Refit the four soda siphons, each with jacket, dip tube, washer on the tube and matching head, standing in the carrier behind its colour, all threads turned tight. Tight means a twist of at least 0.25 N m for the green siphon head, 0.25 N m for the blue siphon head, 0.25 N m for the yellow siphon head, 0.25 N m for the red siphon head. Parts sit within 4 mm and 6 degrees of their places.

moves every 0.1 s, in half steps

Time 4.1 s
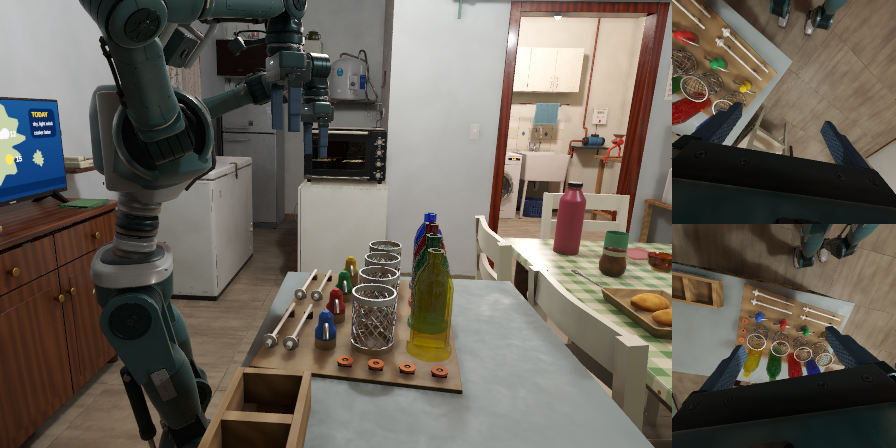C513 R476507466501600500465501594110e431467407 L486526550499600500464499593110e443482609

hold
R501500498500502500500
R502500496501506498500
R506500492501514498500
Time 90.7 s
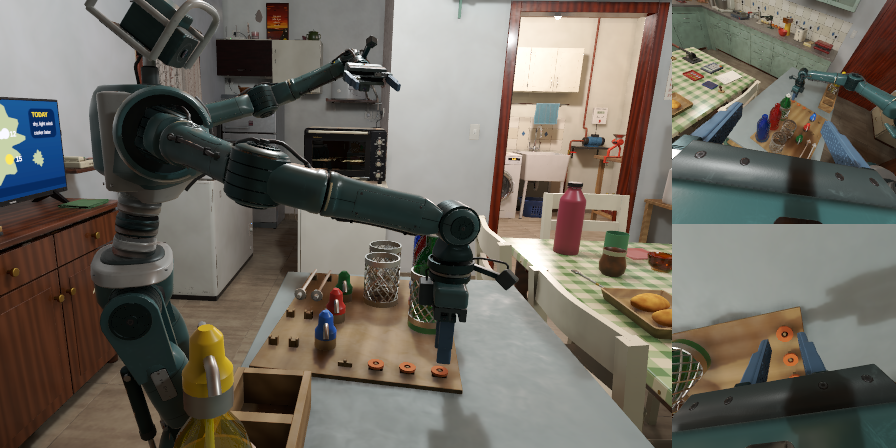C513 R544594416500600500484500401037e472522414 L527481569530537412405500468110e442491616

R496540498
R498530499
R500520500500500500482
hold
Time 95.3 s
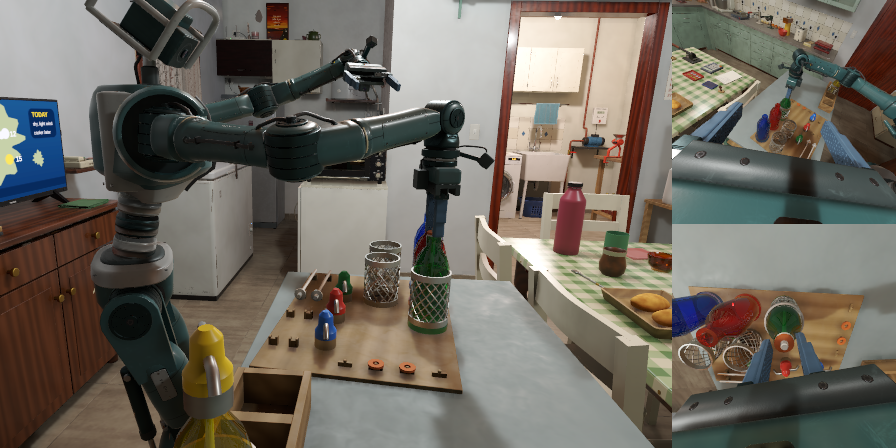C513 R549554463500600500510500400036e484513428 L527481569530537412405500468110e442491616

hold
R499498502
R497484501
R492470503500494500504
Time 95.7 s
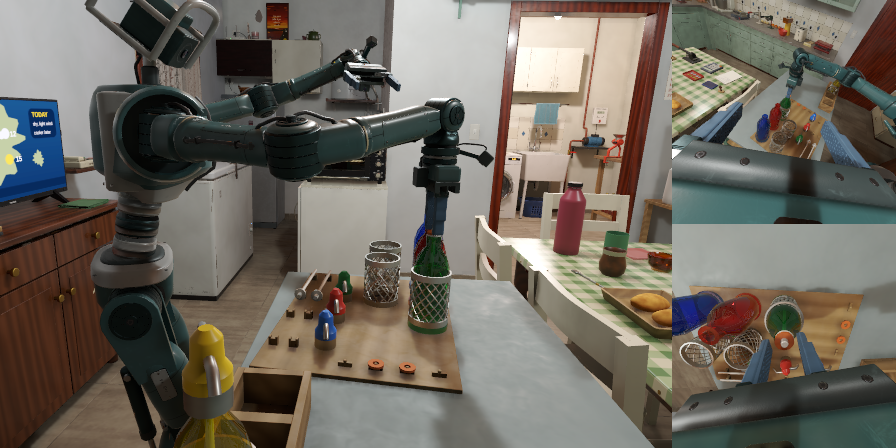C513 R548552463500600500510500401036e484513428 L527481569530537412405500468110e442491616

R467474512500476500500e488486480
R438488524499458502500
R414504532499444502500
R404516538500434500500
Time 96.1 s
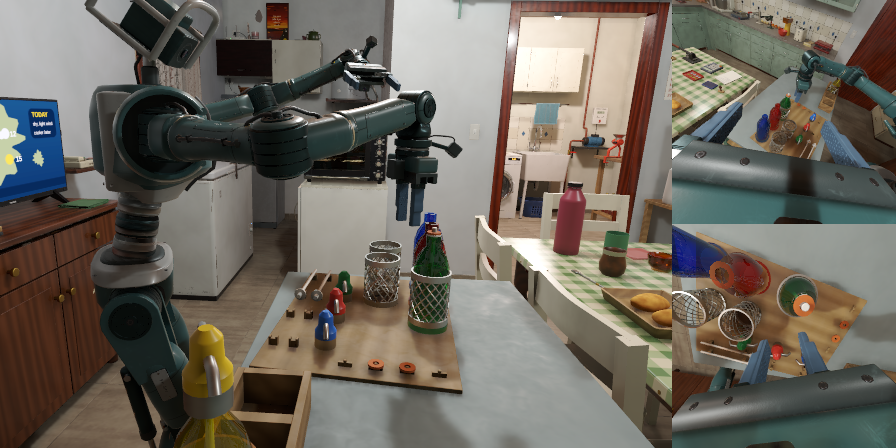C513 R534551469500600499543499410040e480512422 L527481569530537412405500468110e442491616

R404526542502430501500
R409534545501430503500
R425544549501430503500
R436556553501428503500
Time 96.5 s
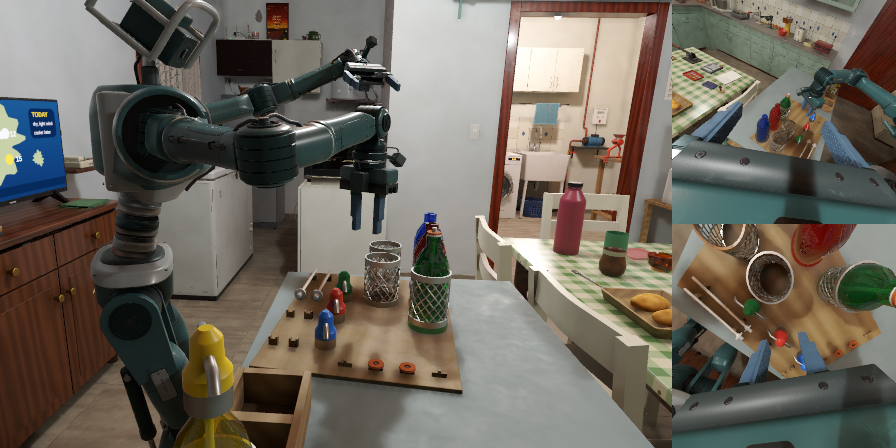C513 R515559479500600499583500445040e475514417 L527481569530537412405500468110e442491616

R451568555502430501500
R463574557502432501500
R473574556502438501500
R483570550502446501500e523520530
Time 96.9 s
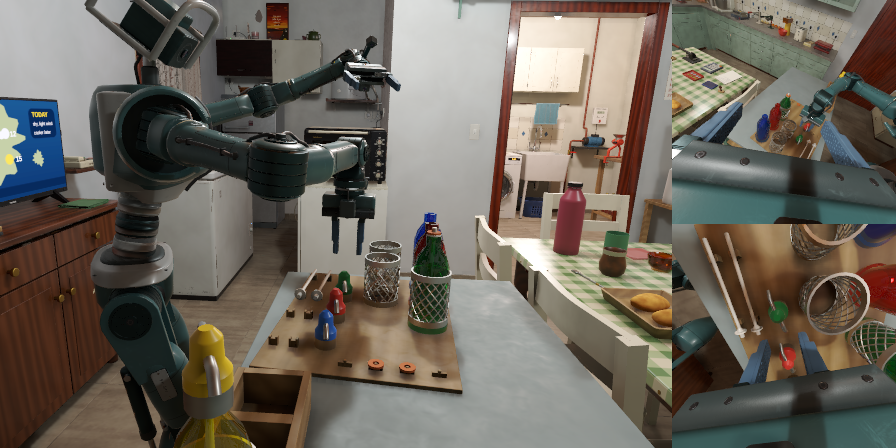C513 R508573489500600500599500486040e478520421 L527481569530538412405500468110e442491616

R490550536500462500500
R493530521500476500500
R497514510500488500500
hold
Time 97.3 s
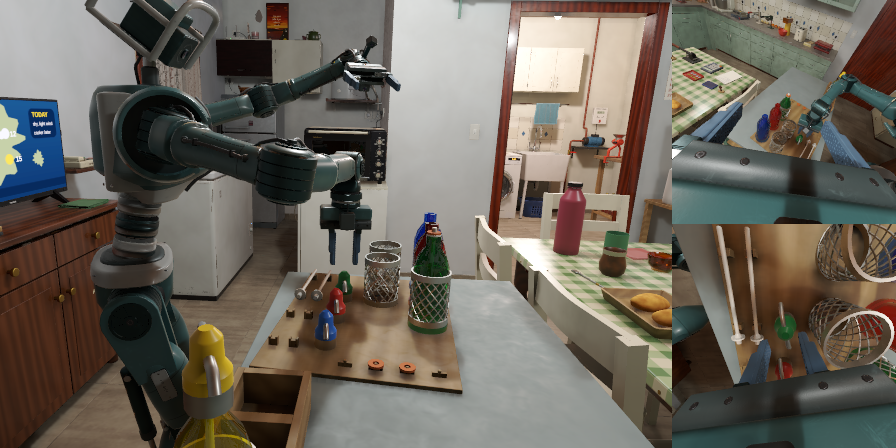C513 R507581495500600499600500508040e481522425 L527481569530537412405500468110e442491616

hold
hold
R500512500
R502526501
R502542501
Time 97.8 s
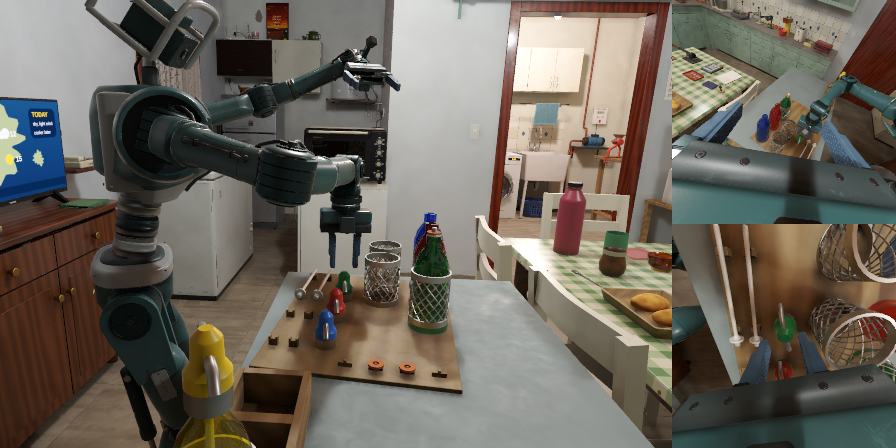C513 R507583495500600499600500507040e481523425 L527481569530537412405500468110e442491616

R504550502
R502540501
R501524498503502499476
R501512498
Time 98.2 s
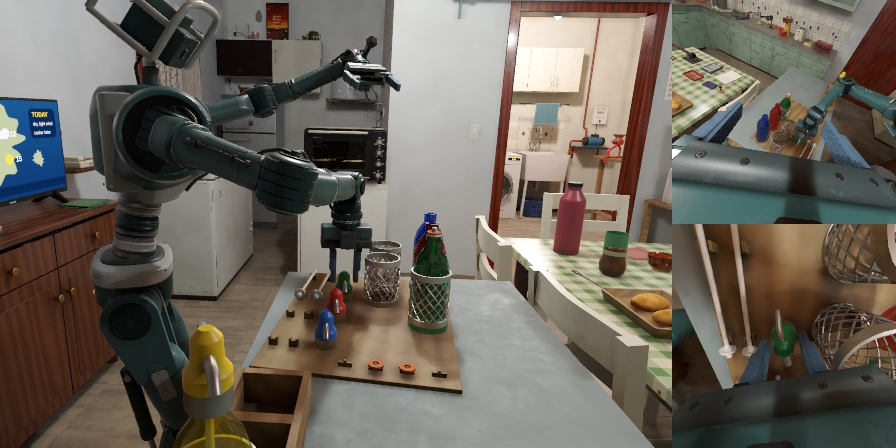C513 R507592495500600500600500507040e481526426 L527481569530537412405500468110e442491616

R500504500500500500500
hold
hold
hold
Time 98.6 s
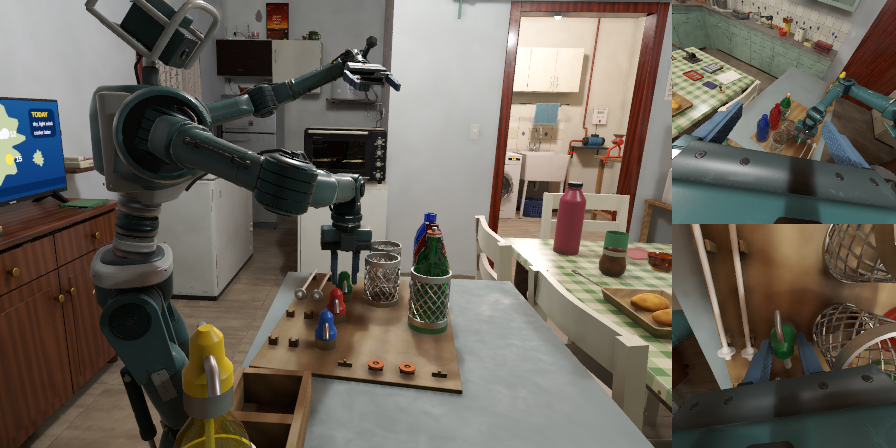C513 R507593495500600500600500507029e481526426 L527481569530537412405500468110e442491616

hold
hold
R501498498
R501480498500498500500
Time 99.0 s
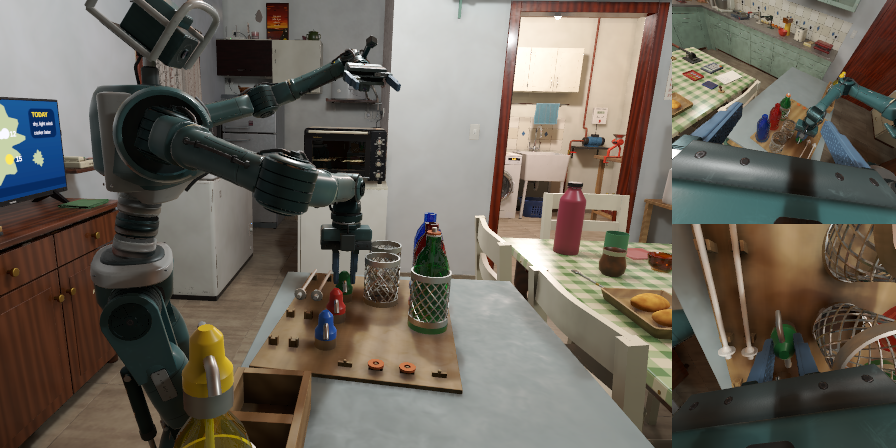C513 R507592495500600500600500507026e481526426 L527481569530537412405500468110e442491616

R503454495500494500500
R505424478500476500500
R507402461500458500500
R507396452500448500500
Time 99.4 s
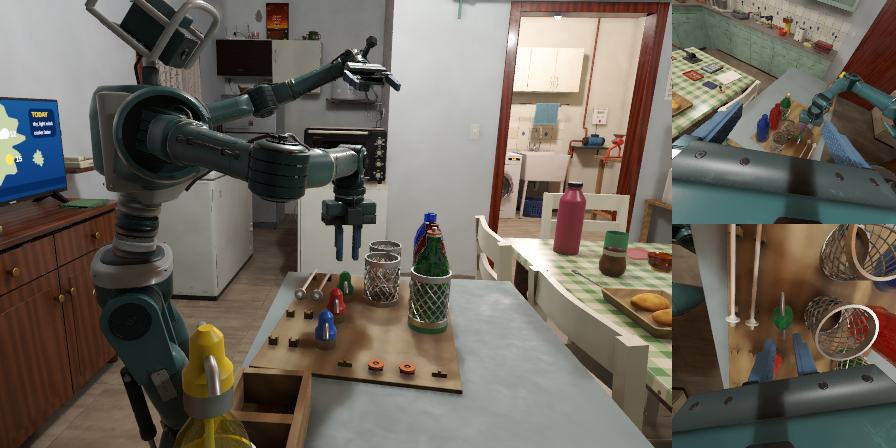C513 R508574489500600500596500529021e478520422 L527481569530537412405500468110e442491616

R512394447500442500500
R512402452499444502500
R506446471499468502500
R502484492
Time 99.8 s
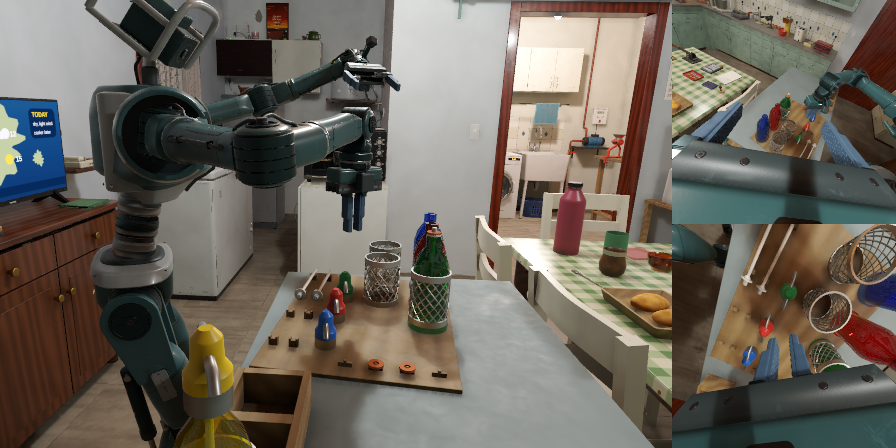C513 R510558481500600500582500557016e474514416 L527481569530537412405500468110e442491616

hold
R500502500500500500524
R498512504500506500500
R496524512500516500500
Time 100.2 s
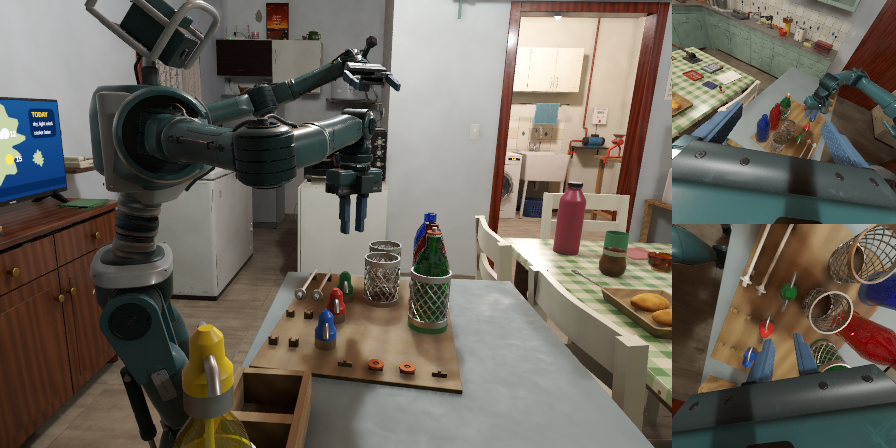C513 R510560482500600500584500554032e474514416 L527481569530537412405500468110e442491616

R494548524500530500500
R490570533500542500500
R489578537500548500500
R490574536500546500500
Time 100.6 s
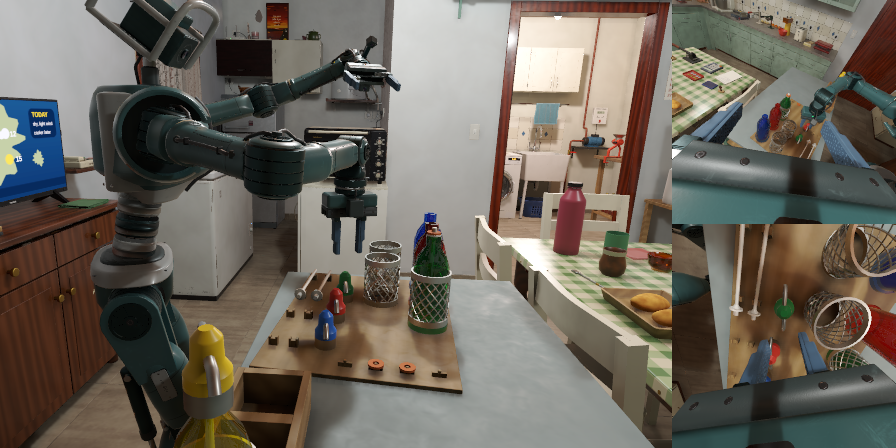C513 R508574489500600500597500526040e477519420 L527481569530538412405500468110e442491616

R492554528500534500500
R493532517500520500500
R498516508500510500500
hold
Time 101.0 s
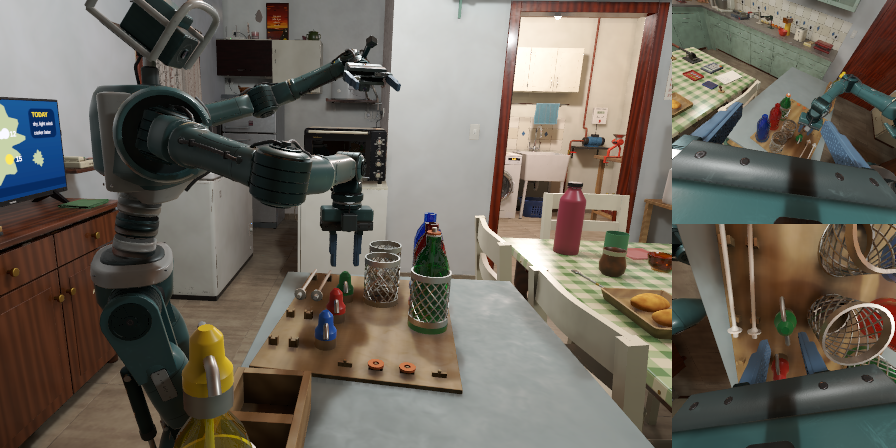C513 R507581492500600500599500512040e479523423 L527481569530538412405500468110e442491616

hold
hold
R503514508500510500500
R506532514500518500500
R505544512500512500500
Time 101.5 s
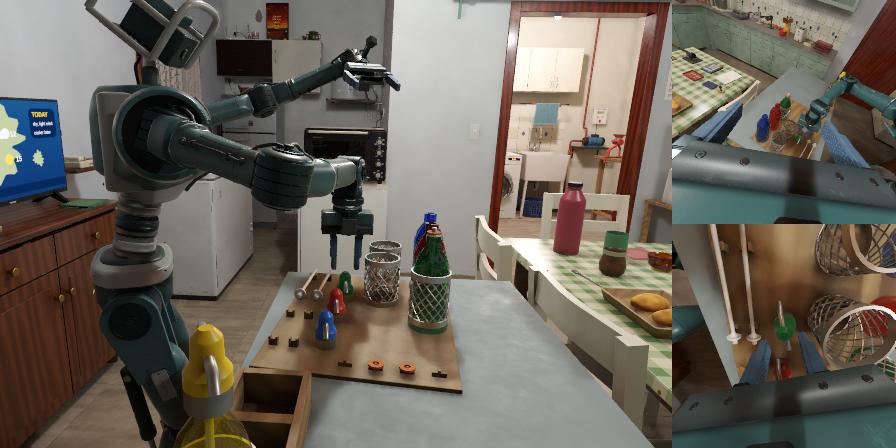C513 R508584493499600500600501505040e480524424 L527481569530537412405500468110e442491616

R503544504
R500536500
R500524500501500498476
R500510500
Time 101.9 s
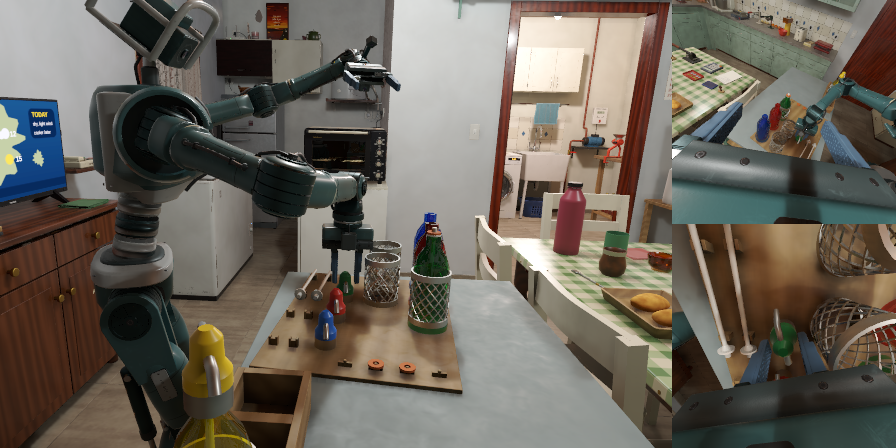C513 R508592494500600500600500504034e480527425 L527481569530538412405500468110e442491616

hold
R500500500
R500496500
R500478500
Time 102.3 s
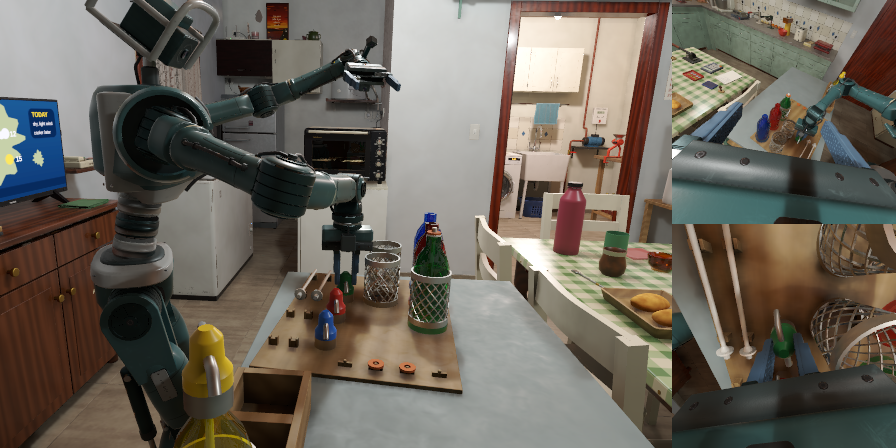C513 R508592494500600500600500504026e480527425 L527481569530537412405500468110e442491616

R500454496500494500500
R500426482500476500500
R501404469500458500500
R502392462500448500500e484450471
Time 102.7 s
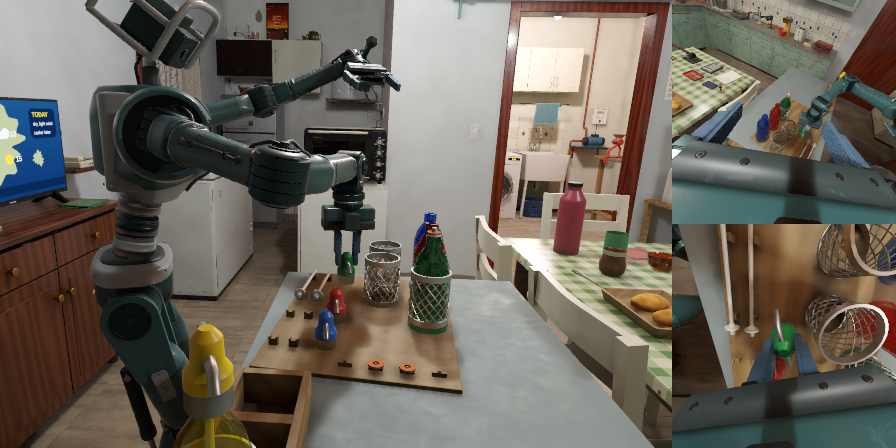C513 R508577490500600501598499521026e478522421 L527481569530537412405500468110e442491616

R502390458499442502500
R509396453499440502500
R517408450500440500500
R530424443500440500500
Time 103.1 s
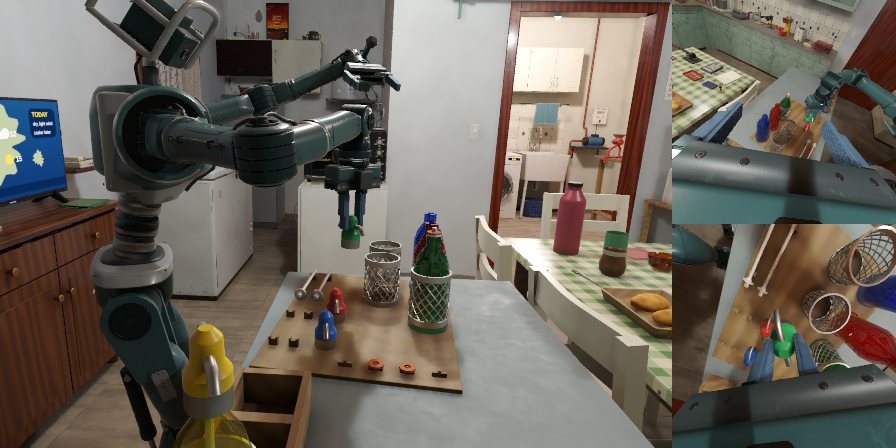C513 R510555480500600501579500561026e474513416 L527481569530537412405500468110e442491616

R541442438500440500500
R557462430500440500500
R570478426498440499500
R581486427498440499500
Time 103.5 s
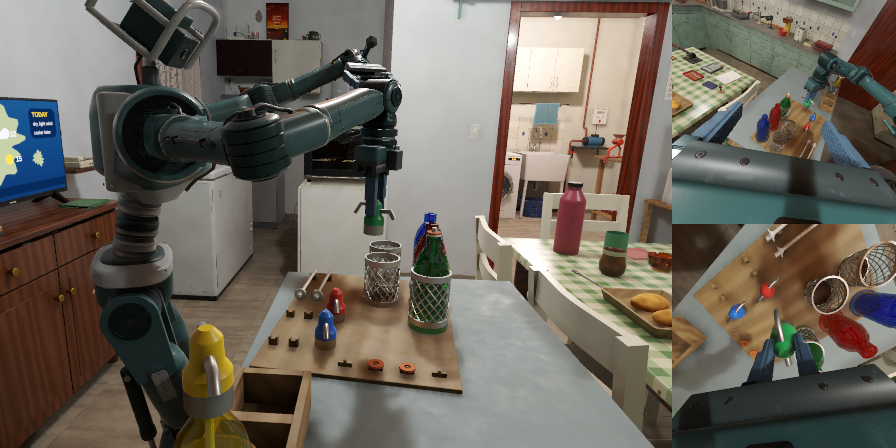C513 R522545465499600501544500590026e472511414 L527481569530537412405500468110e442491616

R591488435498440499500
R597480453499440497500
R597472474499442497500
R579472492498456499500
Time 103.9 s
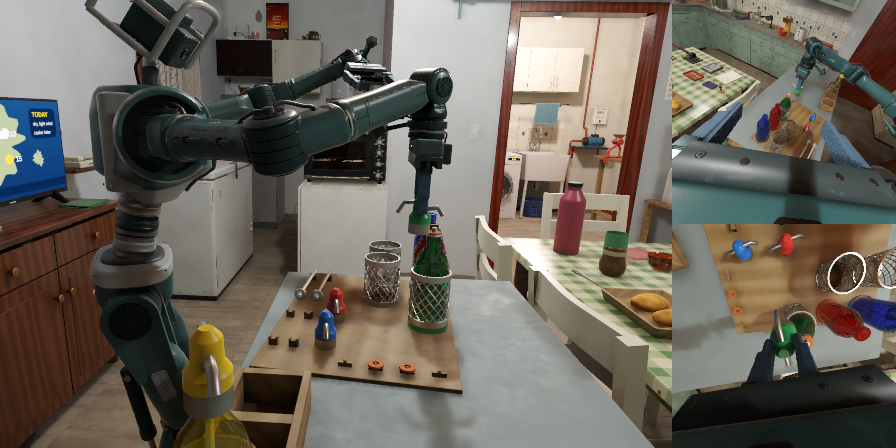C513 R540542455499600501507499600026e479509422 L527481569530538412405500468110e442491616

R554480501498472499500
R527488500499486497500
R509496500
hold
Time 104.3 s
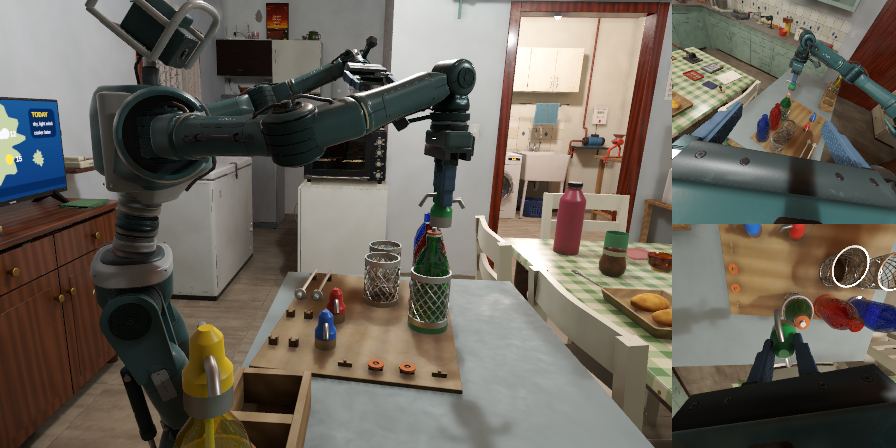C513 R549538455500600500488500599026e484507428 L527481569530538412405500468110e442491616

hold
hold
hold
hold
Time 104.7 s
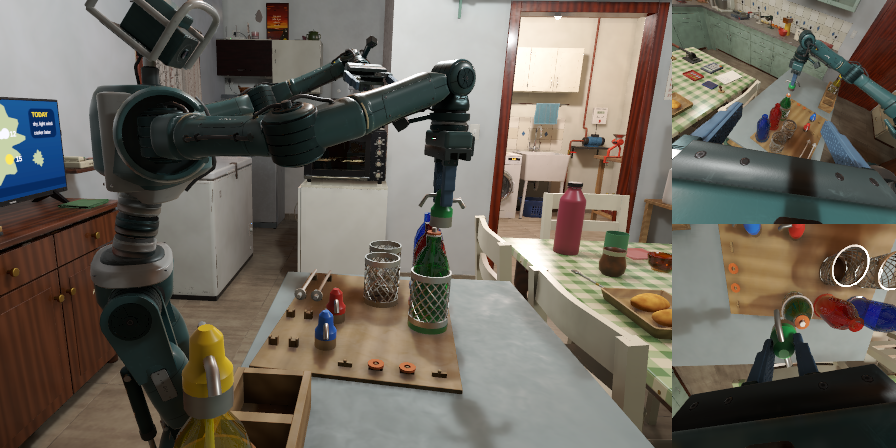C513 R549538455500600500488500599026e484507428 L527481569530537412405500468110e442491616

R499500506500498500500
R499502515
R498504526
R499506533
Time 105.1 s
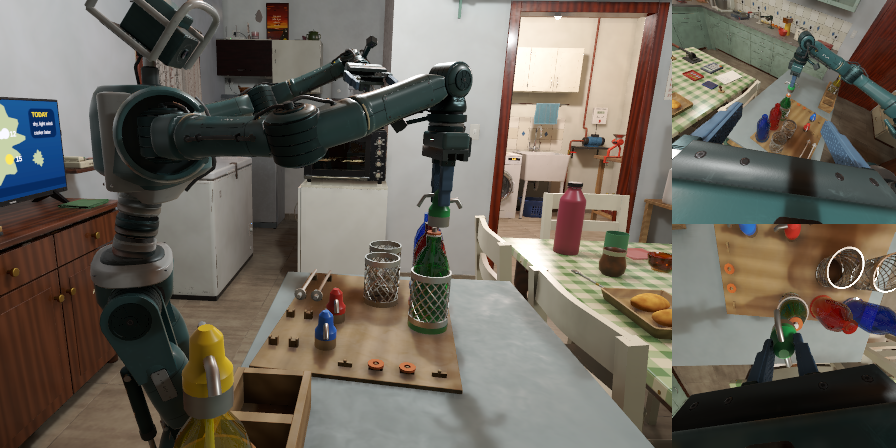C513 R549539458500600500487500599026e484508429 L527481569530538412405500468110e442491616

R497510532
R498514526
R499516515
R500520504
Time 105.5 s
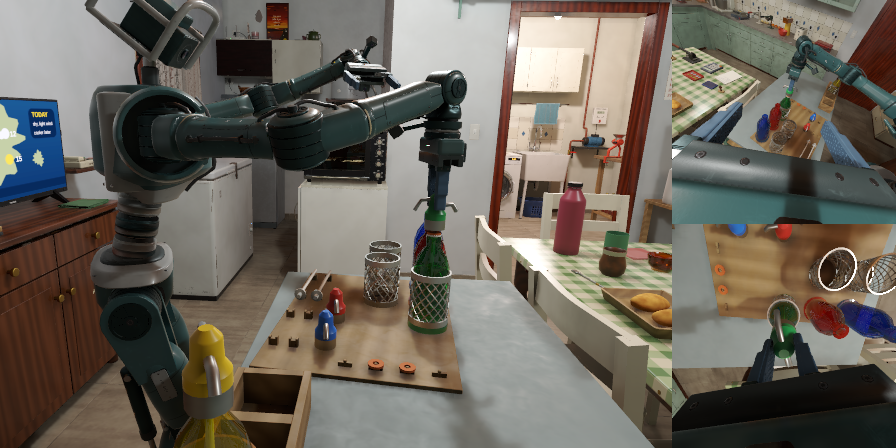C513 R549542464500600500487500599026e485509430 L527481569530537412405500468110e442491616

R498520499
R498520499
R500514500
R500510500
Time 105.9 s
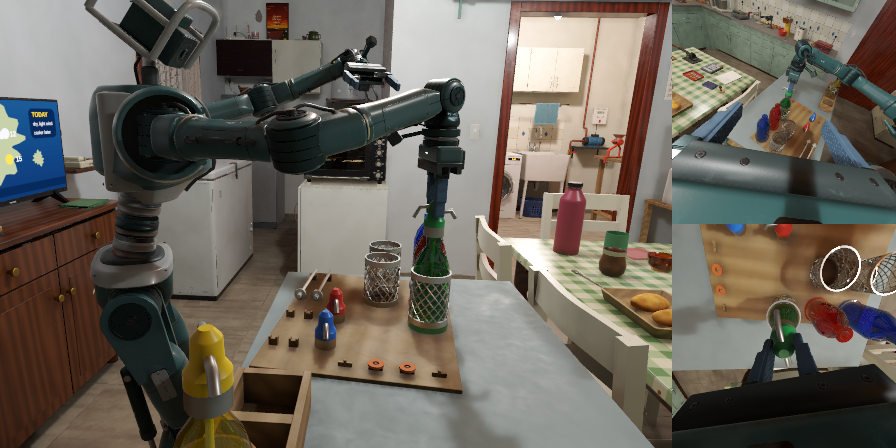C513 R548545463501600500488500599026e485510429 L527481569530537412405500468110e442491616

hold
hold
R501506498
R501504498
R501500498
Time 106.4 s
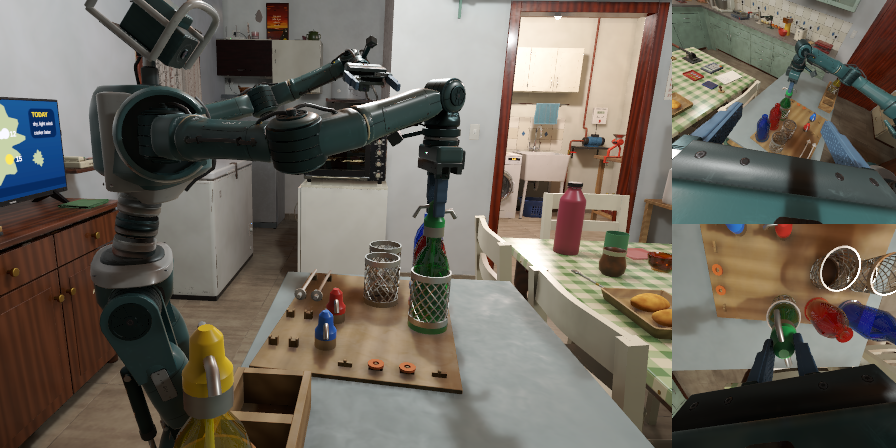C513 R548545463500600500488500599026e485510429 L527481569530537412405500468110e442491616

R502498496
R501500498
R500502500
R500506500
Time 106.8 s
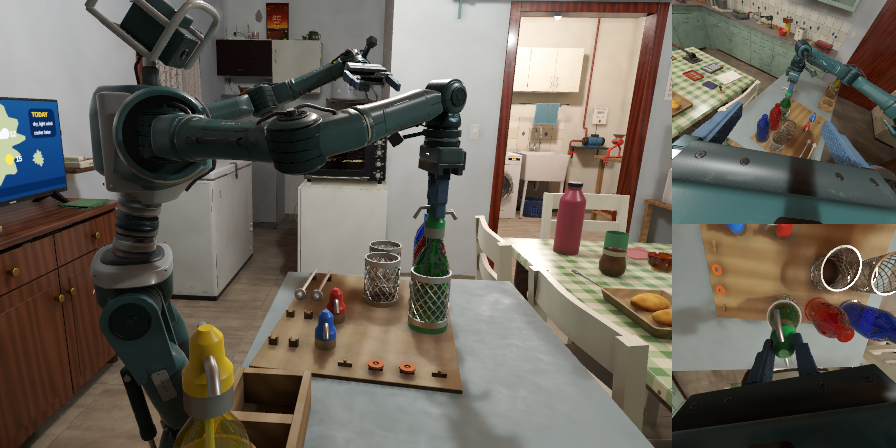C513 R549545463500600500488500599026e485510429 L527481569530537412405500468110e442491616

R500506500
hold
hold
R500508500500548500500
R500512500500596500500e500502496
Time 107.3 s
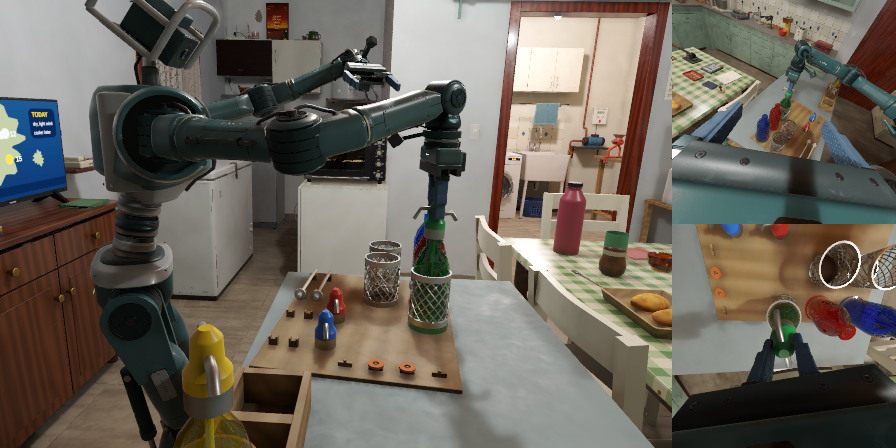C513 R549546463500600500502500600026e485511429 L527481569530537412405500468110e442491616

R500514500499612502500e499502497
R500514500499614502500e500504500
R500514500499614502500e498504499
R500514500500614500500
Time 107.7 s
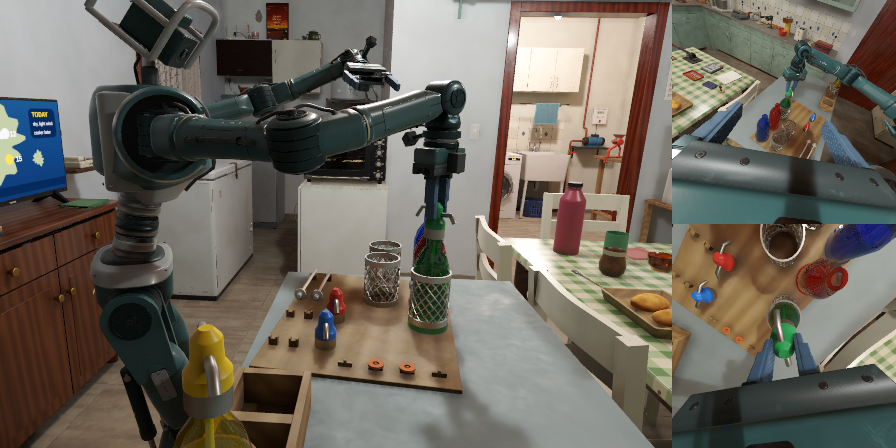C513 R549546463500600500576500565026e485510429 L527481569530537412405500468110e442491616

R500514500500614500500
R501514498500614500500
R501514498500616500500
R501514498500614500500
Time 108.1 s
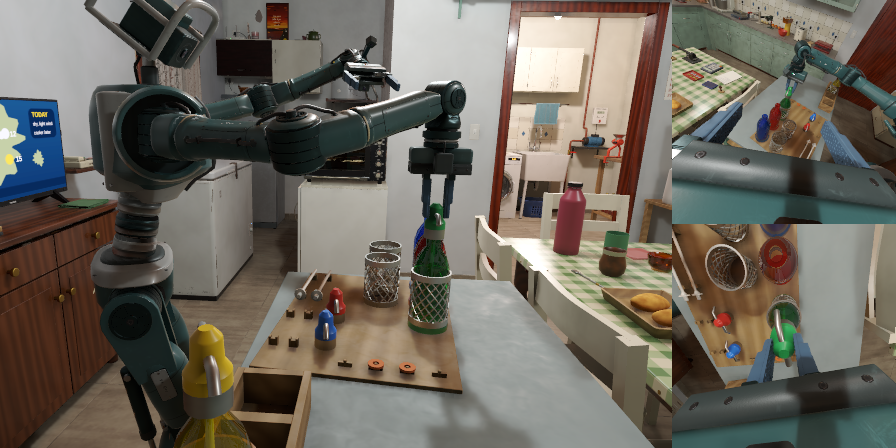C513 R549546463500600500599500484026e485511429 L527481569530537412405500468110e442491616

R501514498500614500500
R501514498500616500500
R501514498499614502500
R501514498499616502500
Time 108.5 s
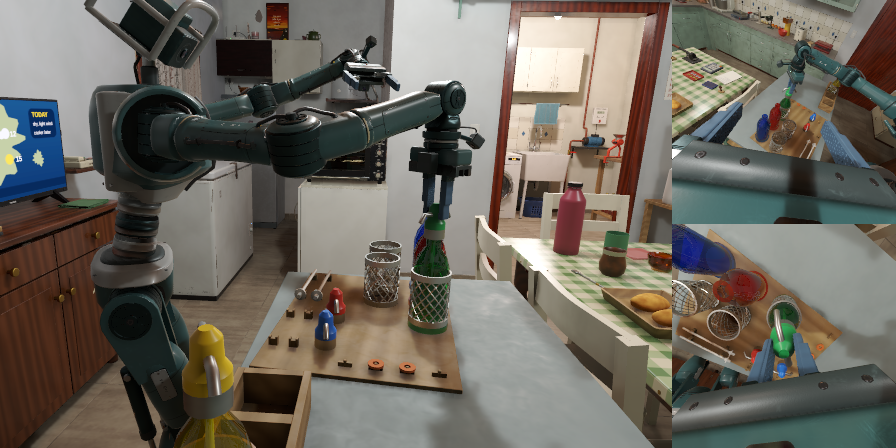C513 R549546463501600500562500422026e485512429 L527481569530537412405500468110e442491616

R501514498499616502500
R501514498499614502500
R501514498499614502500
R501514498499614502500
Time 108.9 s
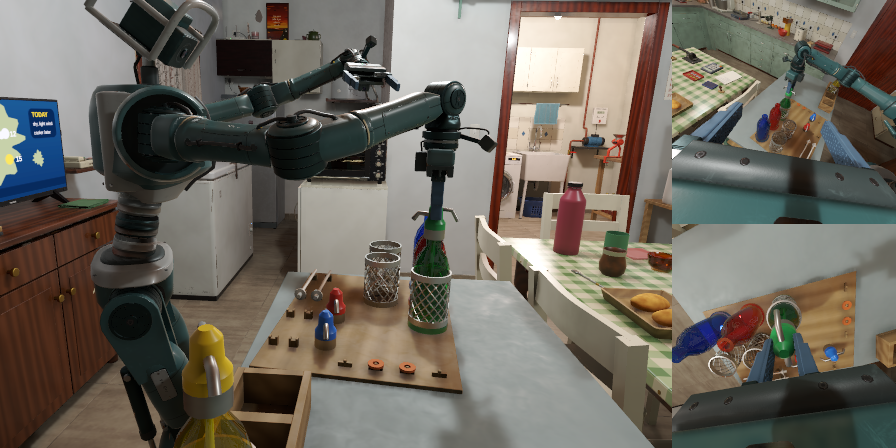C513 R549546463500600500471500404026e485513430 L527481569530537412405500468110e442491616

R501514498499614502500
R501514498500614500500
R501514498500614500500
R500514500499616502500e498504499
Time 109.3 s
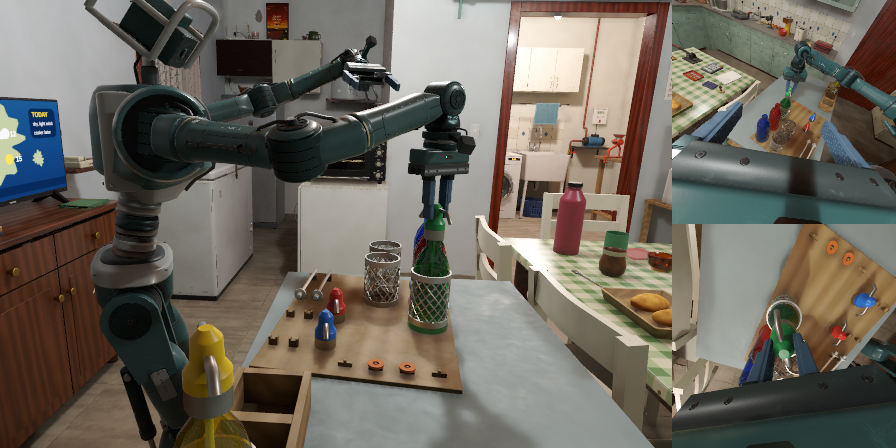C513 R548546463501600500413501450026e485514430 L527481569530537412405500468110e442491616

R500514500499614502500e497498496
R500512500500614500500e497502496
R501508498500614500500
R501502498499606502500
